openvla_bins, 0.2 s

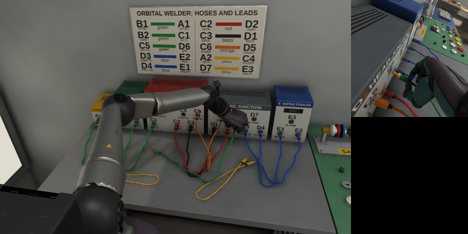R 253 47 1184, 12 63 77, 98 6 -20, 0, tips 18 35 107, 19 53 108, 6 44 65, -10 42 58, -21 41 53. Base. Camera 761, -5 -85 -53

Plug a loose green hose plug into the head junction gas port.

129 126 131 128 128 128 0 128 128 128 128 128 128 128 128 128 128 128 128 128 128 128 128 128 128
